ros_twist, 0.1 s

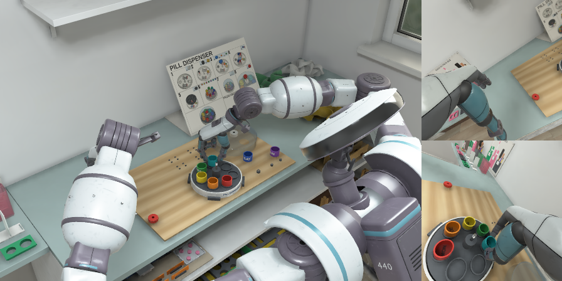R 728 -74 77, 0 0 -100, 72 70 0, 17, tips 22 32 153, 23 82 155, 9 56 79. L 613 383 288, 0 0 -100, -100 0 0, 119, tips 22 14 152, 30 -130 154, 6 -130 154. Base. Camera -297 808 1147, 61 -52 -59, -65 -76 0

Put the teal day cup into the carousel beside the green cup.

right_twist: {linear: {x: 0.008, y: -0.009, z: -0.002}, angular: {x: 0.00, y: 0.00, z: 0.00}}
right_gripper: {position: 0.002}
right_thumb: {thumb_x: 0.000, thumb_y: 0.000, thumb_z: 0.000}
right_index: {index_x: 0.000, index_y: 0.000, index_z: 0.000}
right_middle: {middle_x: 0.000, middle_y: 0.000, middle_z: 0.000}
left_twist: {linear: {x: 0.000, y: 0.000, z: 0.000}, angular: {x: 0.00, y: 0.00, z: 0.00}}
left_gripper: {position: 0.119}
left_thumb: {thumb_x: 0.000, thumb_y: 0.000, thumb_z: 0.000}
left_index: {index_x: 0.000, index_y: 0.000, index_z: 0.000}
left_middle: {middle_x: 0.000, middle_y: 0.000, middle_z: 0.000}
cmd_vel: {linear: {x: 0.000, y: 0.000}, angular: {z: 0.00}}
